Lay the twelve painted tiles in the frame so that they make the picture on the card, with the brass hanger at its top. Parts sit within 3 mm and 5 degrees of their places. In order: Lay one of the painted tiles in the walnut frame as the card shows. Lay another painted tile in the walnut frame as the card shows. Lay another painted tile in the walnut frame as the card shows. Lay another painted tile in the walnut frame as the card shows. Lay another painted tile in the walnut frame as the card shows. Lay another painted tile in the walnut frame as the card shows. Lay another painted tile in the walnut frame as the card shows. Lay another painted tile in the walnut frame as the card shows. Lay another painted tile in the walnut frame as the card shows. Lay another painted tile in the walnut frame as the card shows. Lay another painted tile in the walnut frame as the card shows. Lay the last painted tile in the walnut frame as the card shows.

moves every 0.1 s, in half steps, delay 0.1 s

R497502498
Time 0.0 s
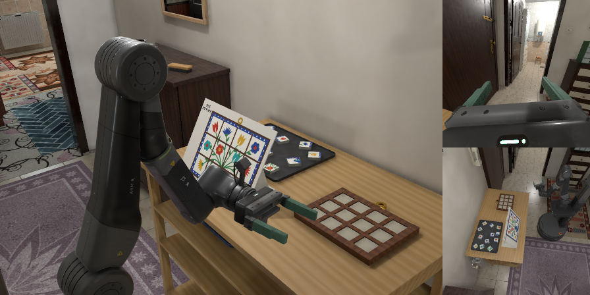C527 R532636430576507436437486424110e452552436

R498496499
R498484499e521494519
R497470498e524478521
R497458498e523466520
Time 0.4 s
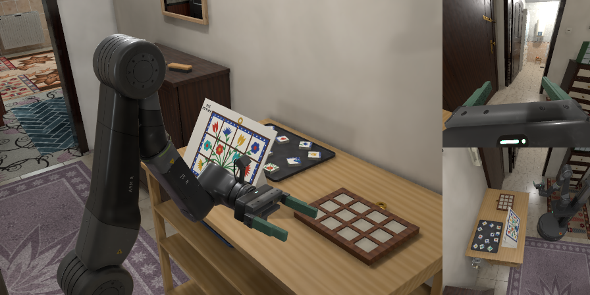C527 R532632430576507436437486424110e452548435

R498448499e515464514
R498448499e515464514
R497454498e519466517
R498458499e523468520
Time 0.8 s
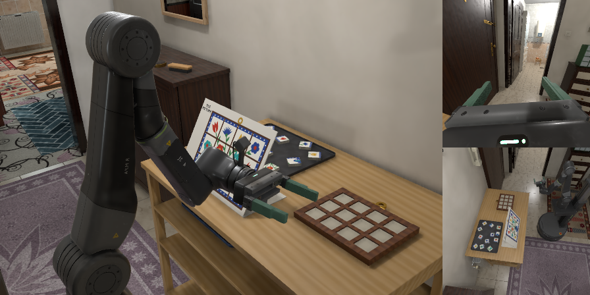C527 R532623430576507436437486424110e451540434

R498460499e523470520
R497462498e523472523
R497462498e525472524
R498466499e529472527
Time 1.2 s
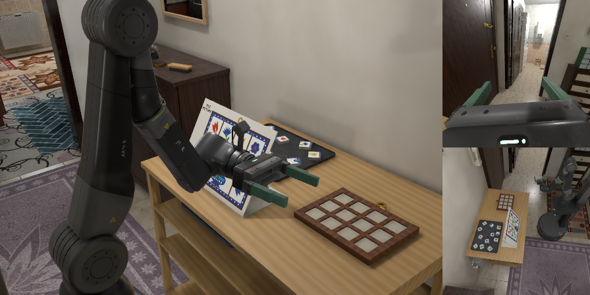C527 R532613430576507436437486424110e450529434

R498478499e534480531
hold
hold
R497500498
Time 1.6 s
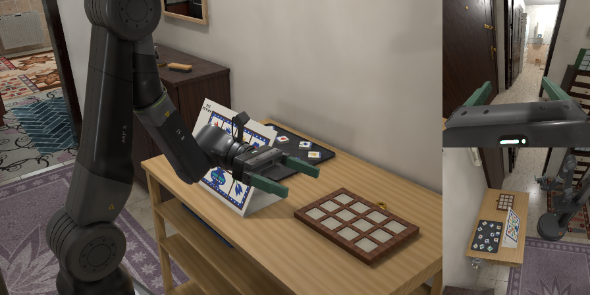C527 R532610430576507436437486424110e452525436

hold
hold
hold
B502504499
B505510498
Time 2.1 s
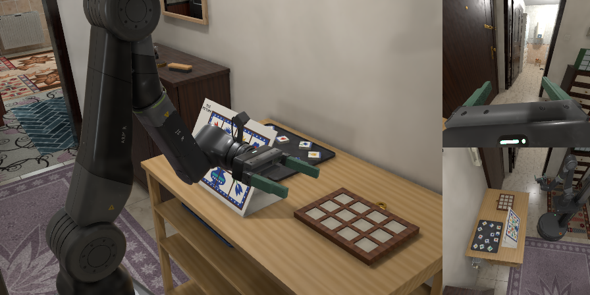C527 R532610430576507436437486424110e452525436

B509517497
B512524496
B516532495
B522541492
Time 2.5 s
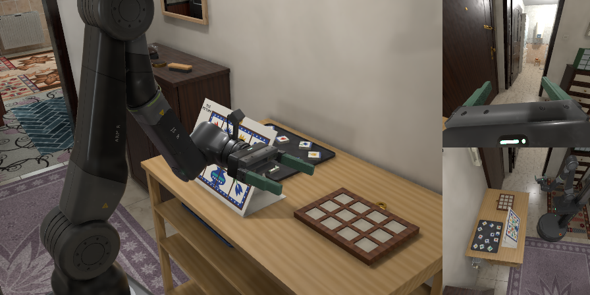C527 R529609432576507435436487424110e452526442

B535556493
B554577492
B574601487
B596627487
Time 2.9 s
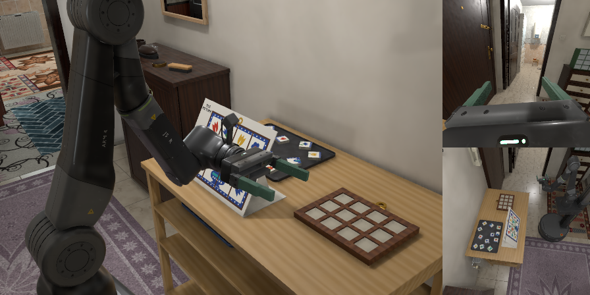C527 R525610426574506434435486426110e449527436

B501500500
hold
hold
hold
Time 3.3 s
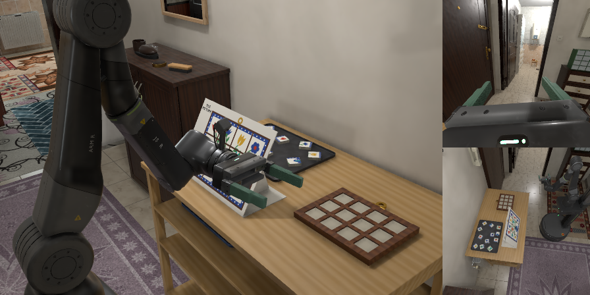C527 R526611421575507434435485425110e447527429

hold
hold
hold
hold
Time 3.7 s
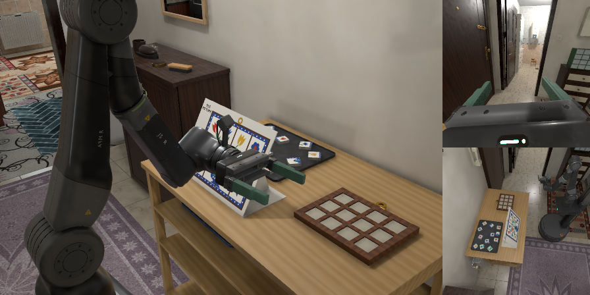C527 R522609423574506433434487426110e446526434

hold
hold
R498500496 B500500500
R501502496
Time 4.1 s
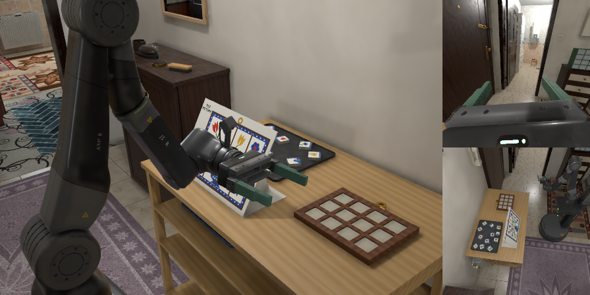C527 R524610423574507433434486426110e447527434

hold
hold
hold
hold
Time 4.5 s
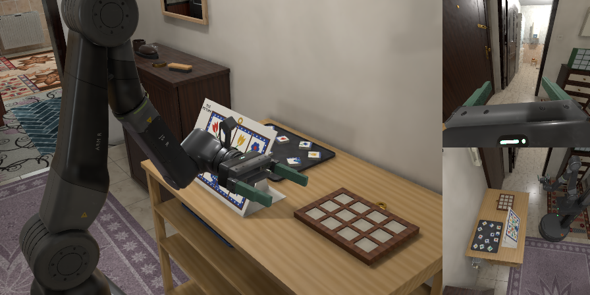C527 R525610423574507433434486426110e448527434

E511509
E536529
E570557
E602582
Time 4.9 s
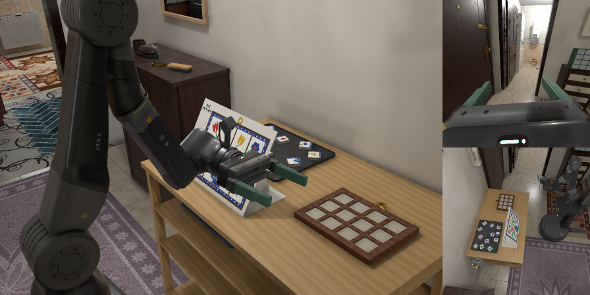C527 R525610423574507433434486426110e447527434

E623599
E629604
E619596
E593575
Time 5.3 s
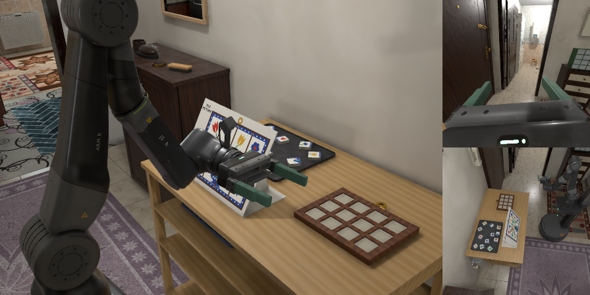C527 R525610423574507433434486426110e447527434

E557546
hold
hold
hold
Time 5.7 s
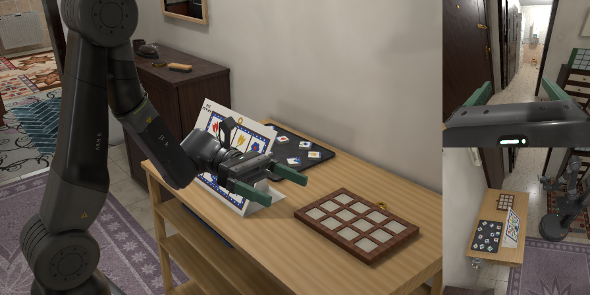C527 R525610423574507433434486426110e447527434

hold
hold
hold
hold
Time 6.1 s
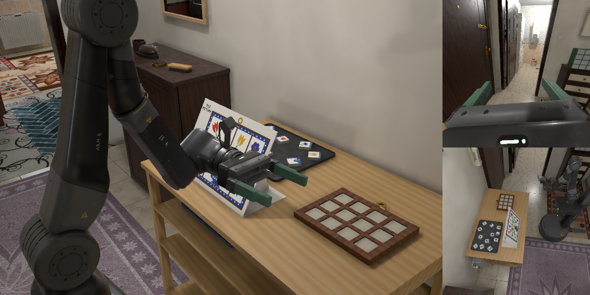C527 R525610423574507433434486426110e447527434

B502506499
B504515497
B508527494
B516542493
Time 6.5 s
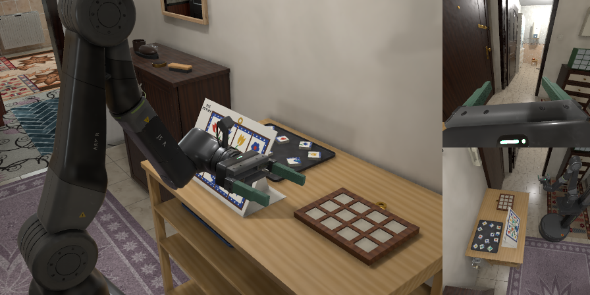C527 R523610423574507433434486426110e446527434

B529562493
B543584492
B560607490
B580632489
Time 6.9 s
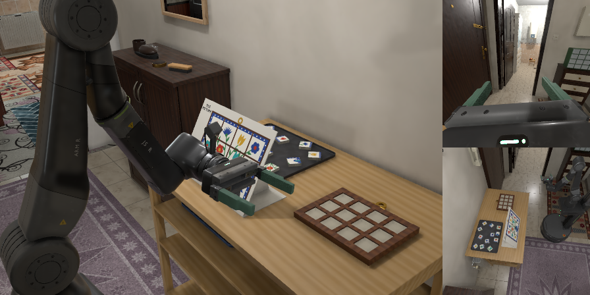C527 R514610414572507431432486428110e436527426

B603657489
B504491499
hold
hold
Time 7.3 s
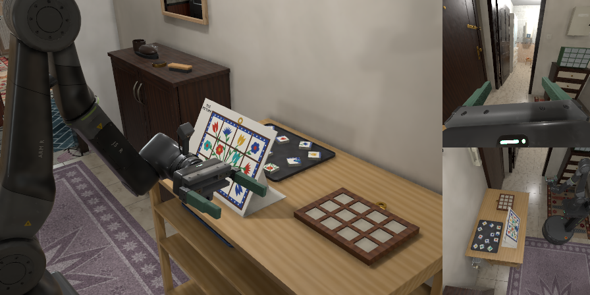C527 R503608419571506430431487429110e431528435

hold
hold
hold
hold
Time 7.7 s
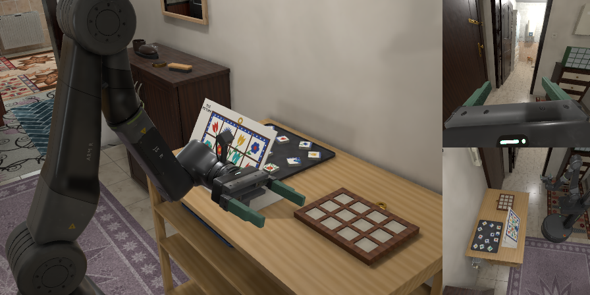C527 R513610412571506430431486429110e434526423

hold
hold
hold
R498500500 B498499499
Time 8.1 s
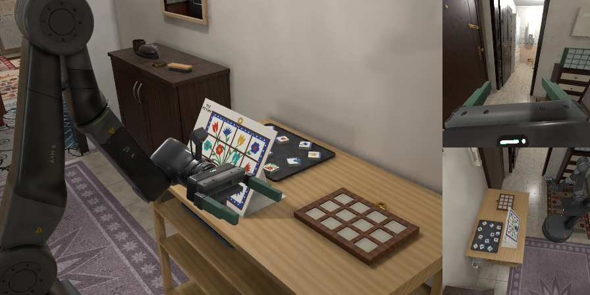C527 R511610410571507430432486428110e436527423

hold
hold
hold
hold
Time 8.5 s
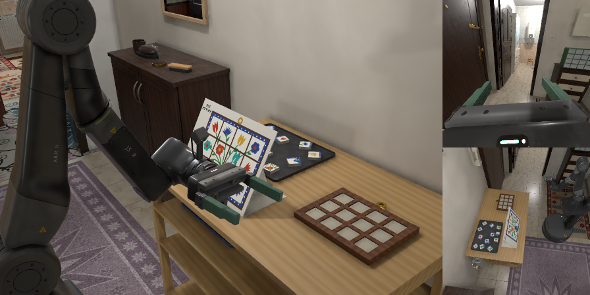C527 R510609410572506430432486428110e435527423

B500499501
B500498507
B500496515
B500494524
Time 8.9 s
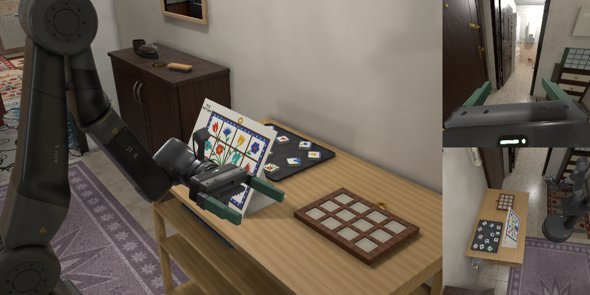C527 R511610411572507431433486428110e435527423

B501492532
B501489542
B501487550
B502485556
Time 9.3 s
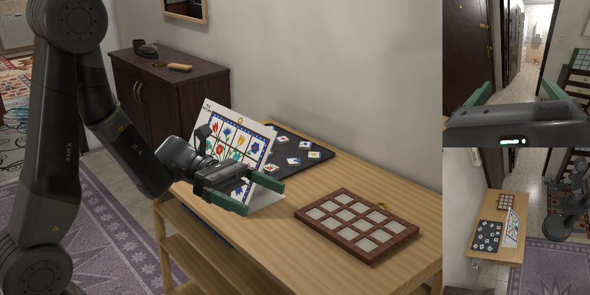C527 R513611422579507439441485421110e431526424

B502484561
B502483566
B502482571
B503480575
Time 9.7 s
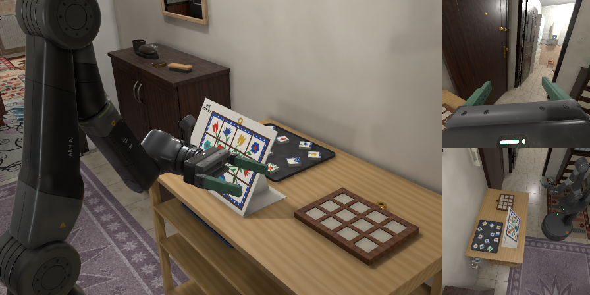C527 R509610437588507453454486412110e429525425

B503479578
B502479581
B502480583
B502480583
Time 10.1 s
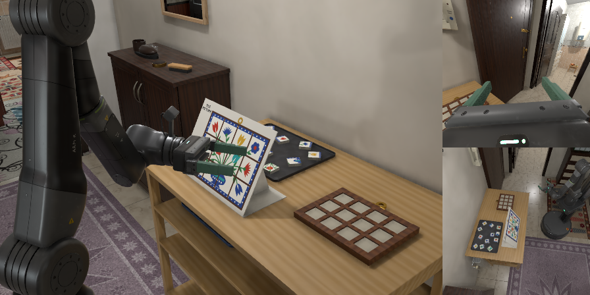C527 R500610460597507478479486403110e426525428

B503480582
B503480581
B503481579
B502482576
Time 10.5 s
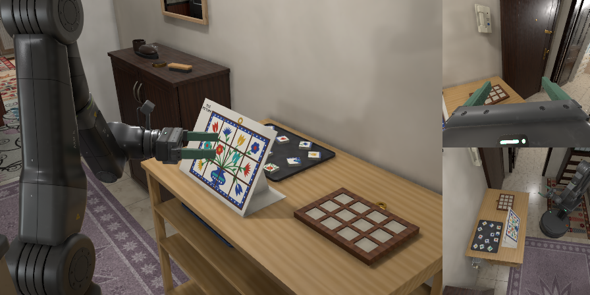C527 R489610478600507499500486401110e423525430

B500482572
B499483567
B499484561
B500486554
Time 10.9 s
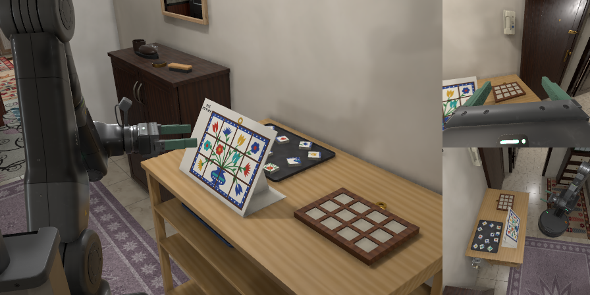C527 R475609491598507521522486403110e419526433

B501489545
B503492538
R480502507 B503494531
B503495523
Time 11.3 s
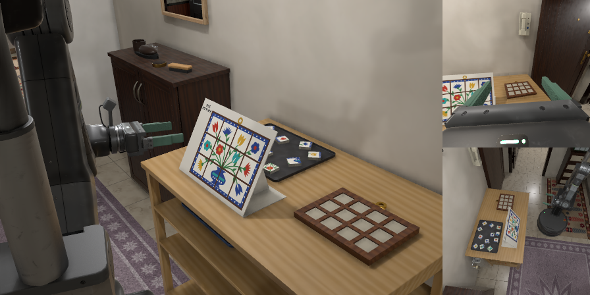C527 R462610500593507536537486408110e414527435

B501496515
hold
B503500501
B510500500
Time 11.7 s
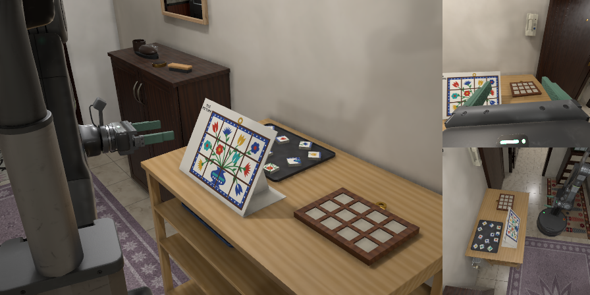C527 R459610501592507539540486409110e413527436

B516500500
B523500500
B529500500
B535500500
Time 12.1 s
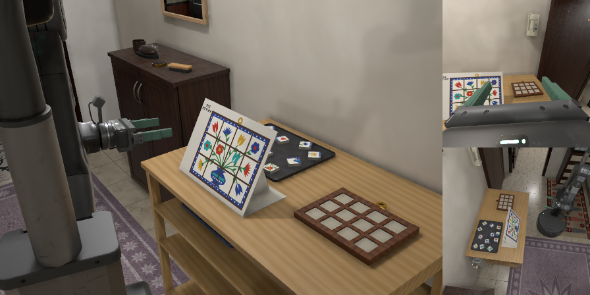C527 R457609507592507539540486409110e411527441

B540500500
B546500500
B550500500
B555500500
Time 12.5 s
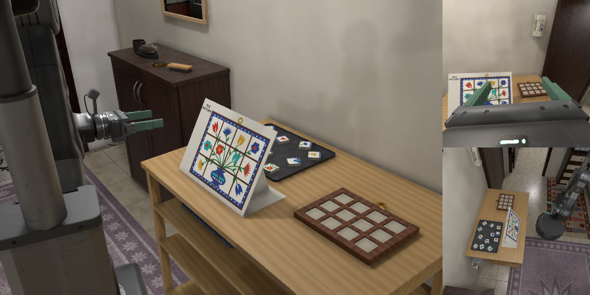C527 R450610526592507540540486409110e405526461

B562499498
B566500500
B568501501
B571502505
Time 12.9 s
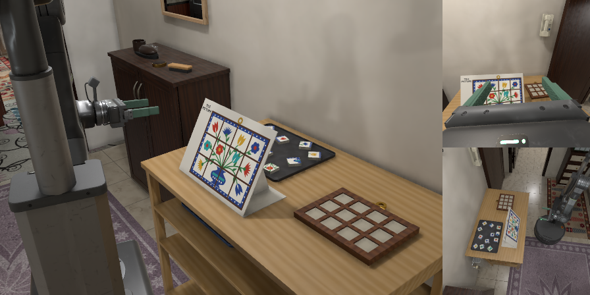C527 R441608547592506539539487409110e394527489

B572501501
B573499499
B572499499
B572500500
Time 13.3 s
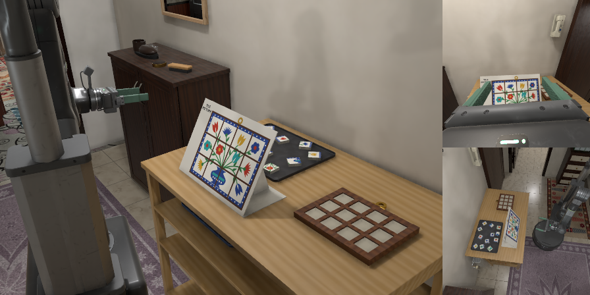C527 R431610577592507539540486409110e386528514

B571501500
B571500500
B574498496
B573498496
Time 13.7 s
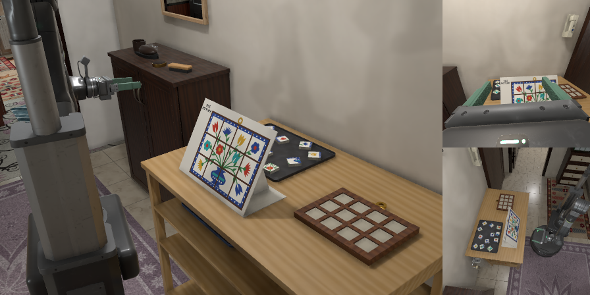C527 R422611611592508539540486410110e373528551

B567501501
B564503503
B558500501
B552499500
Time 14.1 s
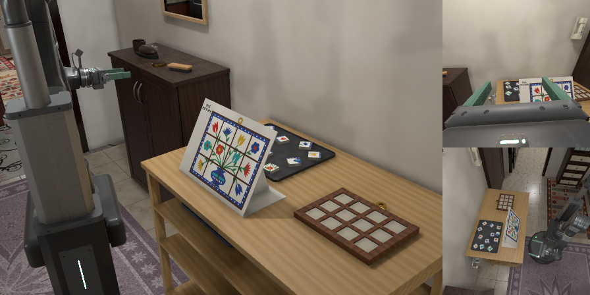C527 R409610634592506539540486409110e367527569

B548499500
B544500500
B539500501
B533500501
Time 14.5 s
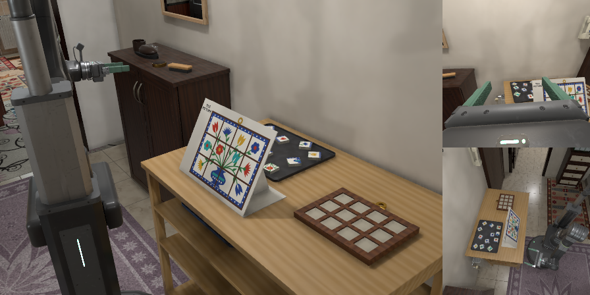C527 R402610656592507539540486409110e359527593

B527500500
B521500499
B515500500
B508500500
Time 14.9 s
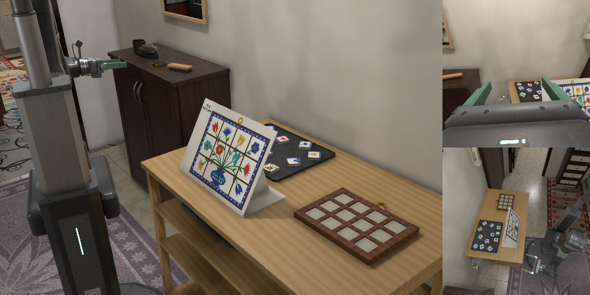C527 R398610666592507539540486409110e356527602

hold
hold
hold
hold
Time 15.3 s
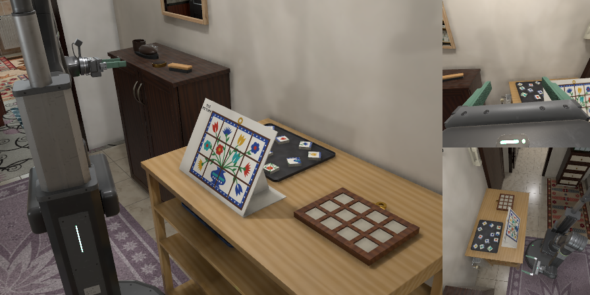C527 R398609667592507539540486409110e355527603

hold
B501500497
B502501490
B503502481
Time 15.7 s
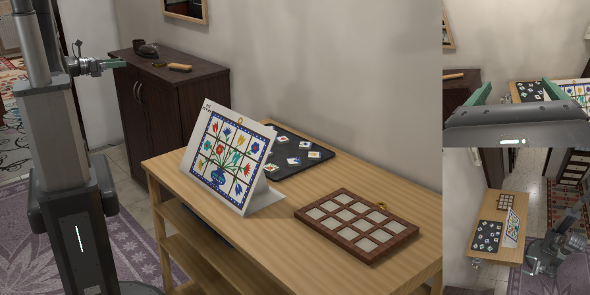C527 R399610667592507539539486409110e356527603

B505502473
B506503466
B507504459
B509504452
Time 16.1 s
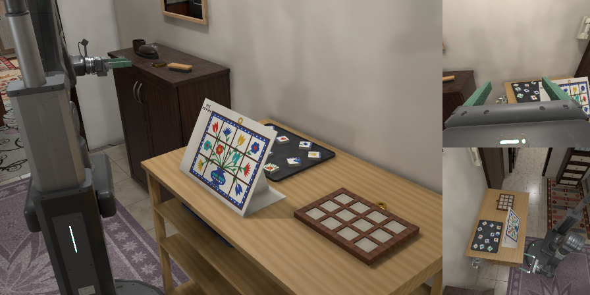C527 R407610666595507531531486406110e359527606

B510504446
B511505440
B512506434
B513506429
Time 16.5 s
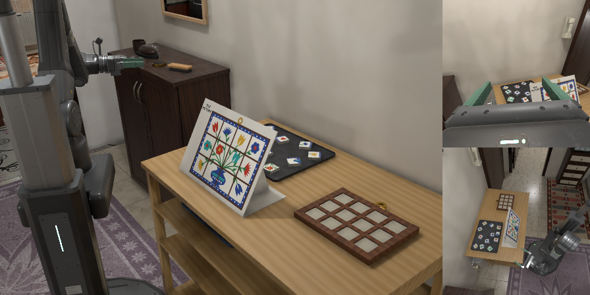C527 R423610661599507514515486402110e366527611

B513506425
B514506422
B515506419
B515506417
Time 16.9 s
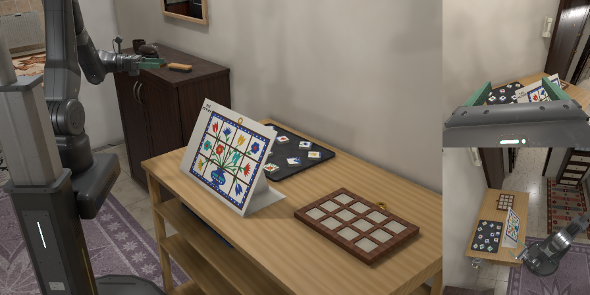C527 R442610651599507491492486401110e376527615

B515507416
B515507416
B516507417
B515506418
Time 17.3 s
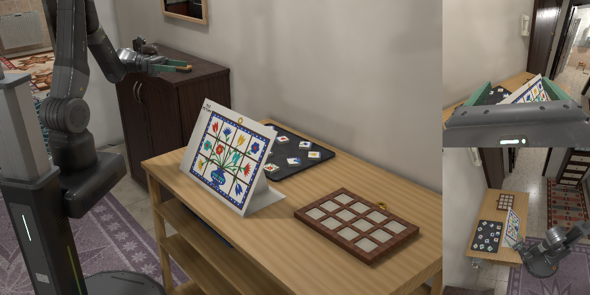C527 R461610635594507467468486406110e387527617

B515506420
B514506423
B513506427
B512506431
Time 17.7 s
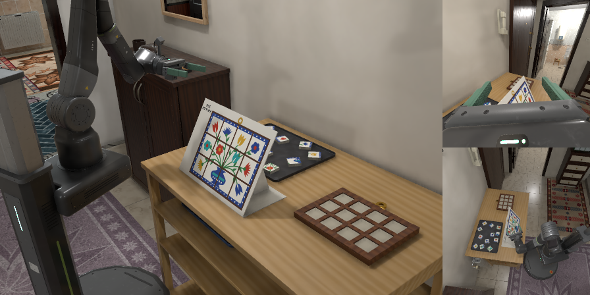C527 R474610616584507446447486416110e398527616

B512505435
B511505440
B510504447
B508504454
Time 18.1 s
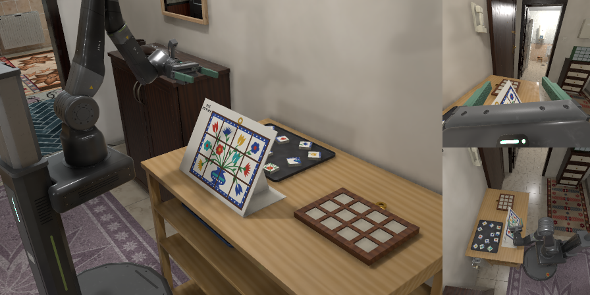C527 R481610601573507432433486427110e405527614

B507503461
B506503468
B504502476
B503502484
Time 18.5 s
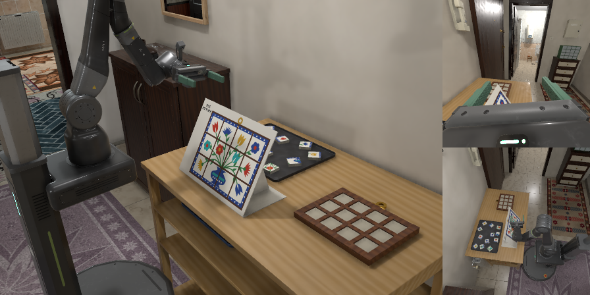C527 R484610589564507423424486436110e410527611

B501501491
hold
hold
hold
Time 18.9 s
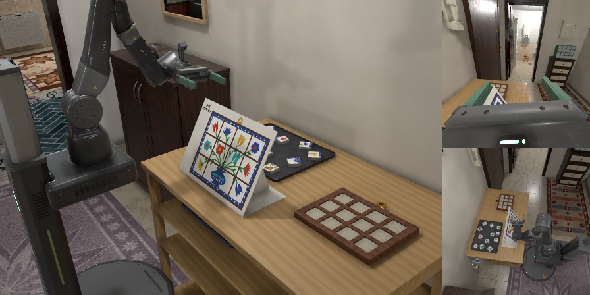C527 R484610586562507422423486438110e411527611

hold
E491495
E468483
E436466
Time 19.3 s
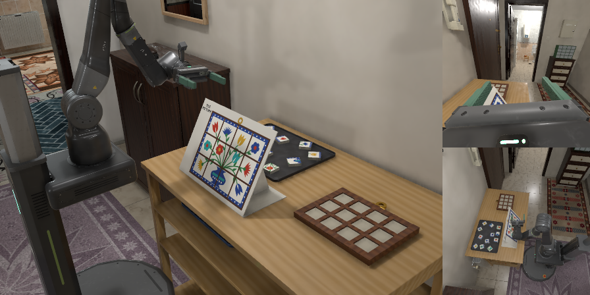C527 R484610586562507422423486438110e411527611

E403448
E377435
E363427
E363428
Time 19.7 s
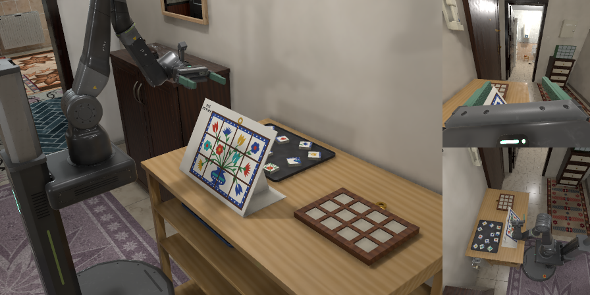C527 R484610586562507422423486438110e411527611

E378435
E405450
E441469
hold
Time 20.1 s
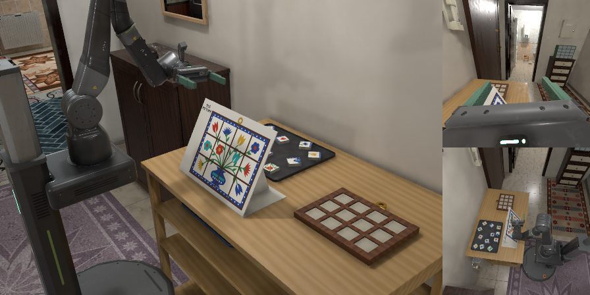C527 R484610586562507422423486438110e411527611

hold
hold
hold
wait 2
R499504504505500497460
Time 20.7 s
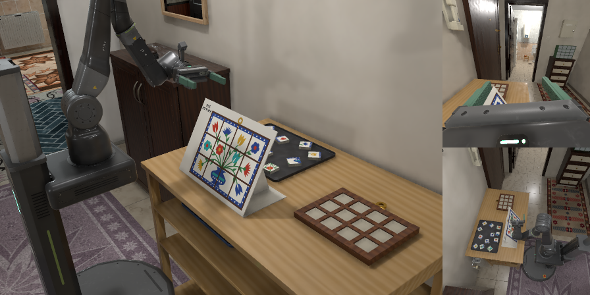C527 R484610586562507422423486438110e411527611

R500506508511502493460
R504508516519504487460
R509510524526504483500
R512514531536506480469
